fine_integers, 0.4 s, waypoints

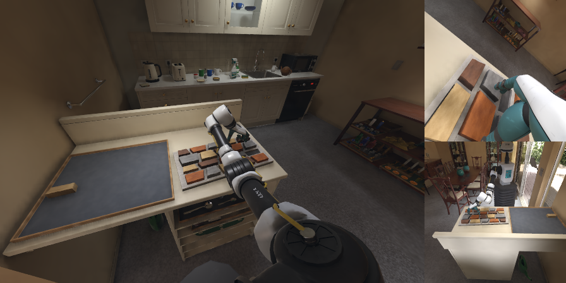R 507 -582 960, -1 0 -100, -34 -94 0, 96, tips 15 -11 123, 24 105 125, 7 106 126, -10 40 61, -22 41 55. Base. Head -38 36. Camera 79 -58 1463, 62 -50 -61, -61 -79 2
50672,-58182,95985,30945,-5360,-100,9600,1501,-1069,12349,2399,10480,12465,659,10599,12560,-984,4019,6088,-2187,4074,5506,0,0,0,-6604,6263

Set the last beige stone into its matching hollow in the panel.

50425,-58527,96522,31308,2385,-113,9600,1501,-1169,12349,2390,10469,12480,653,10587,12569,-979,4012,6400,-2144,3975,5891,3,0,-1,-6582,6263
